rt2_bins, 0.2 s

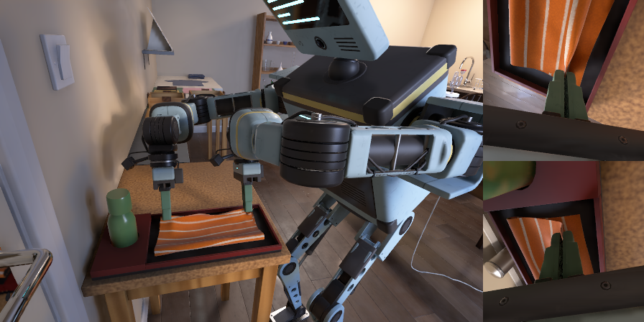R 566 -85 45, 10 37 -93, -24 -89 -38, 2. L 364 -29 43, 10 37 -92, -26 -89 -38, 2. Base. Camera 679 437 440, -47 -77 -42, -86 50 6

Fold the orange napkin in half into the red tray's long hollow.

0 127 123 123 131 127 128 218 127 123 124 130 126 128 218 128 128 128
